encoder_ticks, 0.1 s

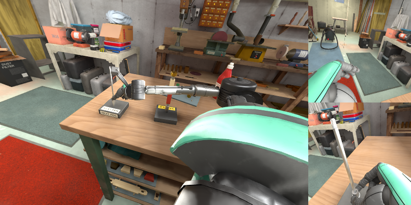R joints 72 87 -73 124 30 -58 132, 549 -355 1000, 63 33 -70, 50 -87 4, 3, tips 17 34 124, 16 61 126, 7 44 68, -10 41 60, -22 40 55. L joints 86 47 -42 135 55 -91 108, 448 54 1235, 38 -65 -66, -91 -38 -15, 96, tips 15 12 123, 21 -106 124, 4 -106 125, -13 -107 122, -28 -104 102. Torso joints 249. Base. Head -52 30. Camera 109 -71 1320, 47 -68 -56, -78 -62 9
2864,3033,1222,3462,2384,1385,3553,3,17,34,124,16,61,126,7,44,68,-10,41,60,-22,40,55,3023,2579,1569,3578,2676,1012,3281,96,15,12,123,21,-106,124,4,-106,125,-13,-107,122,-28,-104,102,249,0,0,2048,1456,2388

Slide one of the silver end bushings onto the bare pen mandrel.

2867,3050,1227,3475,2395,1387,3548,6,17,33,124,15,63,125,6,44,68,-10,42,60,-21,40,54,3024,2579,1570,3579,2676,1012,3281,96,15,12,123,21,-106,124,4,-106,125,-13,-107,122,-28,-104,102,249,0,0,2048,1457,2388
